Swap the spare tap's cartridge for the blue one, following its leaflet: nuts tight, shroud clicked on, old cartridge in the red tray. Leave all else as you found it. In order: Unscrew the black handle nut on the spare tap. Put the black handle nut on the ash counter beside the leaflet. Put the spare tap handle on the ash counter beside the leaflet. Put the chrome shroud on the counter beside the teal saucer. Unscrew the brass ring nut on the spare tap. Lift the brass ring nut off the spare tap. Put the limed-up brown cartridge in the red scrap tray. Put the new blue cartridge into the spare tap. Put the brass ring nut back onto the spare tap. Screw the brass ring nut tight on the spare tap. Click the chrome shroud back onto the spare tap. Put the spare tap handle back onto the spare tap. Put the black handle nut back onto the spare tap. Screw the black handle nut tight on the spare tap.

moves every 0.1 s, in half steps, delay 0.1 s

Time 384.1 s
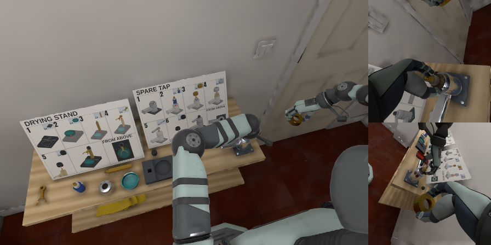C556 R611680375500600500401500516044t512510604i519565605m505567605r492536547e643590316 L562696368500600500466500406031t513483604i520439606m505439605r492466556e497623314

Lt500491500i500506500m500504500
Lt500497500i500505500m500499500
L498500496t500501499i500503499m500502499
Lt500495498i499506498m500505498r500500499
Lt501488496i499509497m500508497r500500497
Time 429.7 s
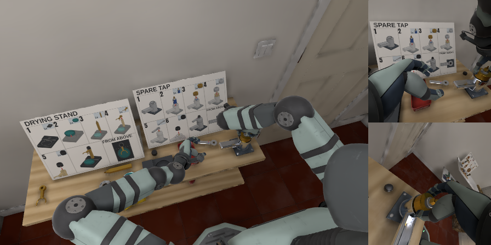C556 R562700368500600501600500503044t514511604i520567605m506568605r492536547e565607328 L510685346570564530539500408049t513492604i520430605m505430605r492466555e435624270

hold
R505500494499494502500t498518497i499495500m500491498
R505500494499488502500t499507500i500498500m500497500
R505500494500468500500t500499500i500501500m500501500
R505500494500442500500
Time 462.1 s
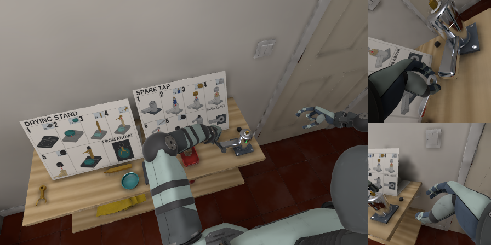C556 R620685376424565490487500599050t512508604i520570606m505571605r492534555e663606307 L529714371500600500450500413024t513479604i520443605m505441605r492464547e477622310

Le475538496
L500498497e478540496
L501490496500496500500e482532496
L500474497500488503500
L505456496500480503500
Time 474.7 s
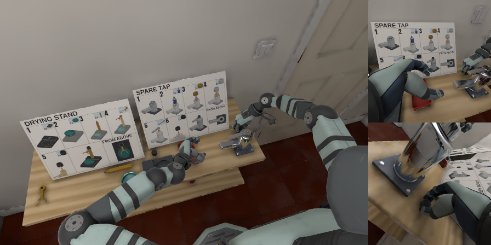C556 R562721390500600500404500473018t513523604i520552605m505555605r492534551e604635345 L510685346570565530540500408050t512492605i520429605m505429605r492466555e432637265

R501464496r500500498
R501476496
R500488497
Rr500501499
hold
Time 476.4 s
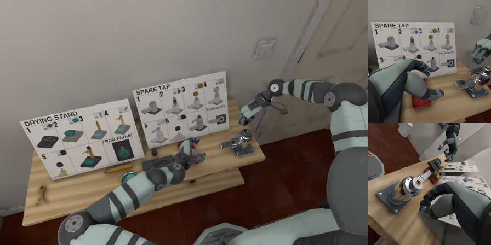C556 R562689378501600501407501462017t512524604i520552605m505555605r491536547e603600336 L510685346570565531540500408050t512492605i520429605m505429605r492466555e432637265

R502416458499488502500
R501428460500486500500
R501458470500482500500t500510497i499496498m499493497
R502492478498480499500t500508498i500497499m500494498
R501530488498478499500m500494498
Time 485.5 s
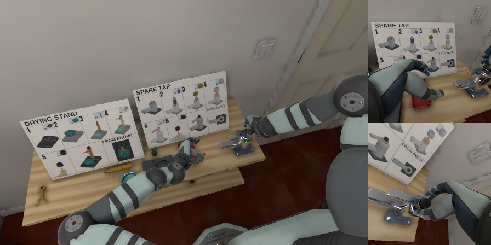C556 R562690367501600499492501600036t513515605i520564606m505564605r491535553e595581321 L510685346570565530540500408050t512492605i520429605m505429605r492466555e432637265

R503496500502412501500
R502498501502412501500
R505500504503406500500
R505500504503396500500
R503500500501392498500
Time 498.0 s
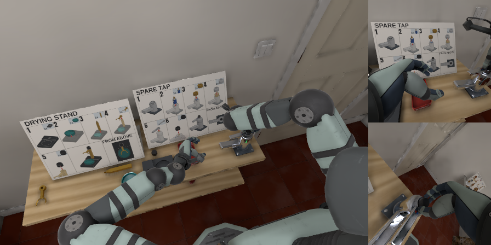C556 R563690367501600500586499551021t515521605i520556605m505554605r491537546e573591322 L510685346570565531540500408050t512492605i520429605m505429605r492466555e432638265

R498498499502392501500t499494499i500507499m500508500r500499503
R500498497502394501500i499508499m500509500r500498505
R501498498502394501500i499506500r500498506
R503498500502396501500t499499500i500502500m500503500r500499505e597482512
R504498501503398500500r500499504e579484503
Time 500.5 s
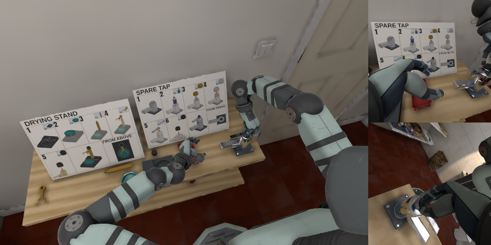C556 R562690368500600500564500423023t513522605i520557605m505558605r491534555e575613335 L509684346570565531540500408050t512492605i520429605m505429605r492466555e432637265

R504502498500492500500t501517495i499492498m500492497
Rt501517494i499493498m500493497r500500497
Rt501516495m500494498
R505498496t501516495i500493498m500493498r500500498
Rr500500498
R505500496500518500500t501517495r500500498
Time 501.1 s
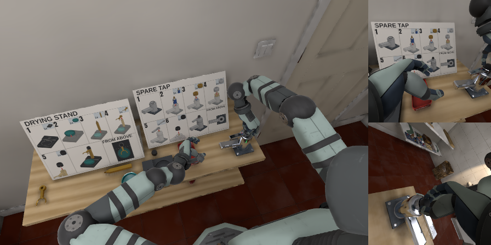C556 R562690368500600500569500428018t513524604i520555605m505555604r491534551e574614335 L509685346570565530540500408050t512492605i520429605m505429605r492466555e432637265

R505500496500544500500
R505500496499572502500t502517495r500501498
R505500496499594502500
R502498497500606500500
R502498497500610500500r500501499
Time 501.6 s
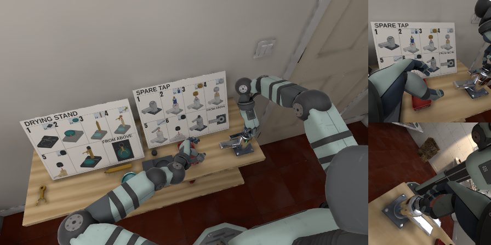C556 R562690368500600500516500401018t512524604i520554604m506555605r491535548e590611339 L510685346570565530540500408050t512492605i520429605m505429605r492466555e432637265

R502498497499610502500
R501498496499610502500
R500498497499610502500
R500496497500610503500t503514496i499495499m499493498r500501499
R500496497500608503500t504516495m499492497
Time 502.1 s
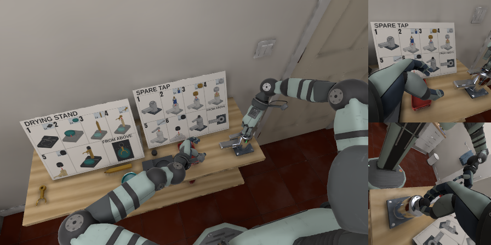C556 R563690367501600500422500437018t512525604i520554605m506555605r491535548e607598335 L510685346570565530540500408050t512492605i520429605m505429605r492466555e432637265

R500498497499606502500t503514496m499493497
R498496499499606502500t503516495i498494498m500492497e539460467
R498496499499608502500i498493498
R498496499499608502500
R497496498500606500500
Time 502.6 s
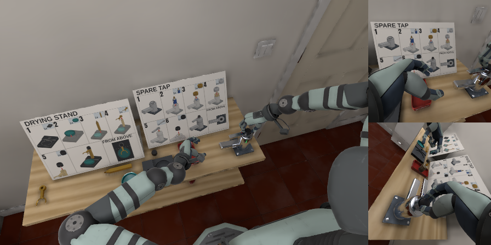C556 R563690367500600499406501534018t514525604i519555605m505555605r491536547e614586326 L510685346570565530540500408050t512492605i520429605m505429605r492466555e432637265

R498498496500606500500
R498498496499602502500e443482489
R500498497499596502500e449500501
R500498497500592500500e423504498
R500498497498592499500
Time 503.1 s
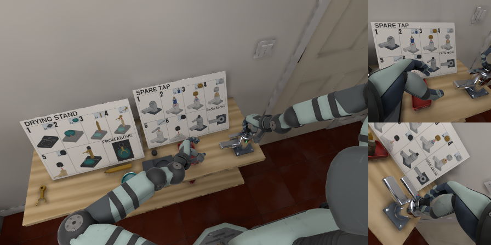C556 R563690367500600499474501596018t513525604i519555605m505556605r491536547e599582323 L510685346570565530540500408050t512492605i520429605m505429605r492466555e432637265

R500500497498598499500
R502500497498606499500
R502500497499610502500
R505500496499608502500t505515495m499490496
R505500496497596500500
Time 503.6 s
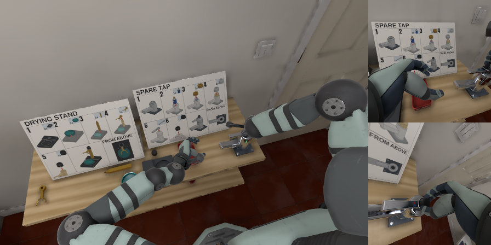C556 R562690367500600500564500577017t510526604i520555605m506557605r491536547e575589321 L509685346570565531540500408050t512492605i520429605m505429605r492466555e432637265

R505500496498582499500
R506500495498570499500t509515495
R506498495499560502500
R506498499500550500500
R504500501500542500500t510516495i498491498m500496499
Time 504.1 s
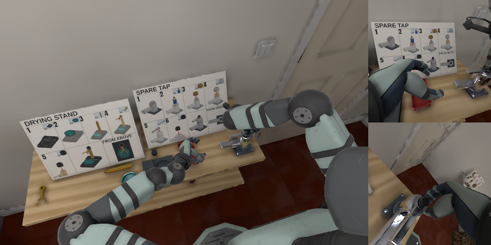C556 R562690366500600500598500518015t509526604i520555605m505551603r491536547e568599325 L510684346570565531540500408050t512492605i520429605m505429605r492466555e432637265

R502498504500526500500
Rt511515495i499491497m500499500
hold
Rt512515495
R504500505502502501500
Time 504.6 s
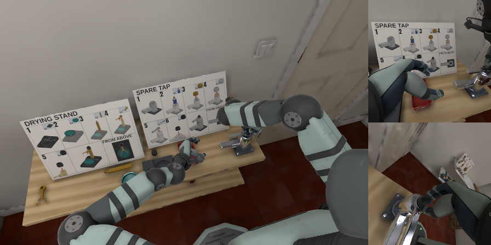C556 R562690366500600499600500502013t509527603i520555605m505550603r491536547e567601325 L510684345570565531540500408050t512492605i520429605m505429605r492466555e432637265

R504500505502512501500
R505498506502524501500
R505498506500530500500e483522499
R506498505500530500500e481520498
R506498505502518501500
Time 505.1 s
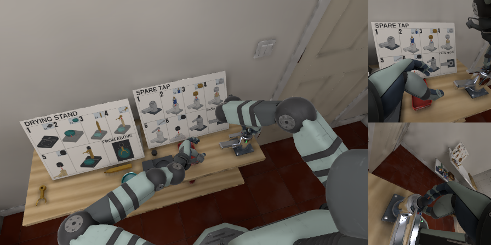C556 R562690366500600499598500481012t508528603i520555605m505550603r491536547e564605325 L509684346570565531540500408050t512492605i520429605m505429605r492466555e432637265

hold
Ri498490497m500498499
hold
Rt511510497i498493498m500499499
Rt504503499i499498499m500501500
Rt500499500i500501500
hold
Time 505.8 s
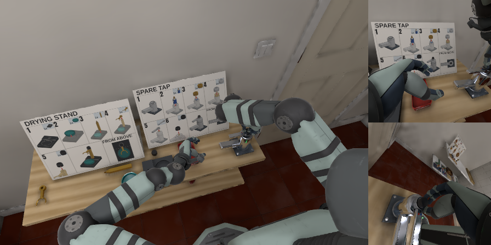C556 R562690366500600500598500478013t505527603i520555605m505550603r491536547e564605326 L510685346570565530540500408050t512492605i520429605m505429605r492466555e432637265

R506498505500500500500t502499500i500501500m500502500
R505498504i500502500
Rt504498500i500504500m500504500
Rt506492501i500507500m500510501r500499502
Rt509488501i500507500m500513502r500498505
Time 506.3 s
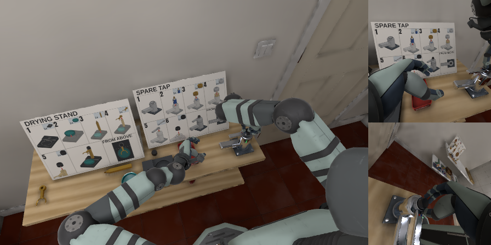C556 R562690367500600500597500477022t506522603i520559605m505555603r491536547e564605326 L509685346570565530540500408050t512492605i520429605m505429605r492466555e432637265

Rt509489501m500509502r500498505
Rt504495500i500501500r500499505
Rt500500501i500500501r500499504
hold
hold
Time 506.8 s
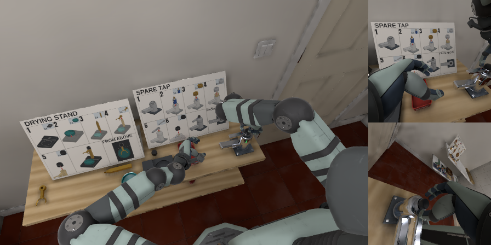C556 R562690367500600500598500478037t513514605i520564606m505564605r491533555e564605326 L510685346570565531540500408050t512492605i520429605m505429605r492466555e432637265

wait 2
R504498498
R502482497r500500501
R507466498502498501500t500499499i500501499m500501500
R528462499505492504500t500496499i500505499m500504500
R552466502508484506500t500492500i500508500m500508500
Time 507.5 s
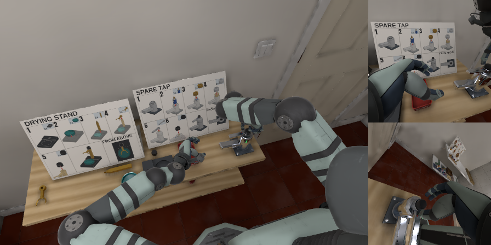C556 R563685367499600501598501480037t513514604i520564605m505564605r491533556e567600325 L509685346570565530540500408050t512492605i520429605m505429605r492466555e432637265

R575476508510474510500t500490500i500510500m500510500
R588486510513468513500t500489500i500511500m500511500
R591490510515468514500t500490500i500509500m500509500
R588490510515468514500i500506500
R591490510516468512500
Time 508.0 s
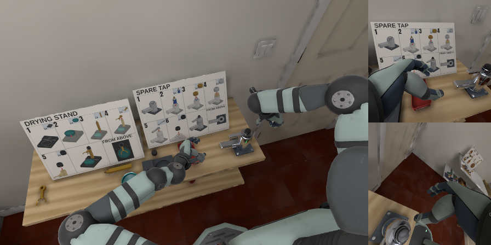C556 R584680370488599510599512507066t512500604i520579605m505579605r491533556e597584324 L510684346570565530540500408050t512492605i520429605m505429605r492466555e432637265

R587492509514468511500
R572494508511474509500
R552494505508482506500
R526496502505490504500
R508498499
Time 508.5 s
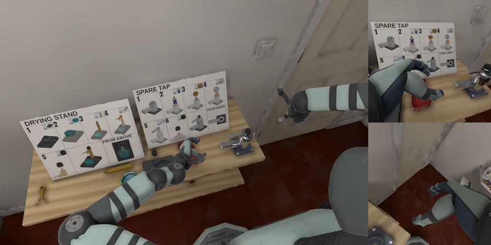C556 R603678373476596515593519531070t512498604i520580605m505580605r491533556e618580319 L510684346570565530540500408050t512492605i520429605m505429605r492466555e432637265

hold
hold
hold
hold
hold
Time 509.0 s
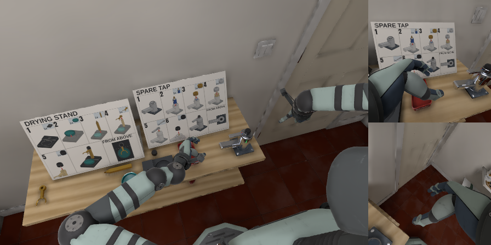C556 R603678373476596515593519532070t512498604i520580605m505580605r491533556e618580319 L510685346570565530540500408050t512492605i520429605m505429605r492466555e432637265

hold
R498498499
hold
hold
R501500498
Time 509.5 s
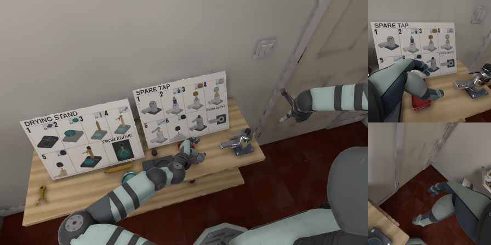C556 R603678373476596515593519532070t512498604i520580605m505580605r491533556e618580319 L510685346570565530540500408050t512492605i520429605m505429605r492466555e432637265

hold
hold
hold
hold
hold
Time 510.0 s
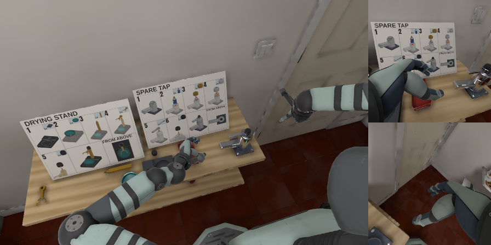C556 R603678373476596515593519532070t512498604i520580605m505580605r491533556e617580319 L510685346570565530540500408050t512492605i520429605m505429605r492466555e432637265

hold
hold
hold
hold
hold
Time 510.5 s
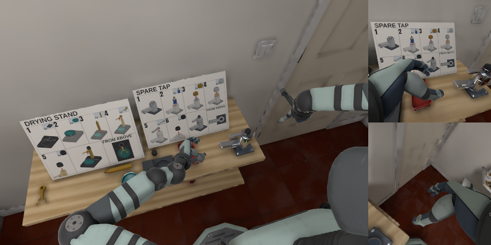C556 R603678373476596515593519532070t512498604i520580605m505580605r491533556e617580319 L510685346570565530540500408050t512492605i520429605m505429605r492466555e432637265

done
